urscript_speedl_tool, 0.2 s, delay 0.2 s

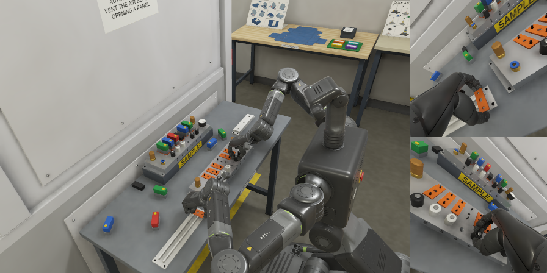R 96 918 1064, -4 100 3, -82 -5 56, 13, tips 14 35 123, 23 62 125, 6 63 124, -10 43 56, -22 42 51. L -84 948 776, 0 100 0, 85 0 -53, 56, tips 15 -10 124, 24 -81 126, 6 -81 126, -10 -40 66, -21 -39 59. Base. Camera 970, -3 60 80, 100 6 0

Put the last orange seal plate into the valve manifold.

speedl(in_tool([0.001, 0.000, 0.003, 0.00, 0.00, 0.00]), a=5) # right
rq_move(254) # right
set_thumb([0.000, 0.000, 0.000]) # right
set_index([0.000, 0.000, 0.000]) # right
set_middle([0.000, 0.000, 0.000]) # right
set_ring([0.000, 0.000, 0.000]) # right
set_little([0.000, 0.000, 0.000]) # right
speedl(in_tool([0.002, 0.005, -0.037, 0.00, 0.00, 0.00]), a=5) # left
rq_move(153) # left
set_thumb([0.004, -0.008, -0.004]) # left
set_index([0.002, 0.009, 0.000]) # left
set_middle([0.000, 0.009, -0.002]) # left
set_ring([0.000, 0.000, -0.008]) # left
set_little([0.000, -0.008, -0.003]) # left
set_base([0.000, 0.000, 0.00])
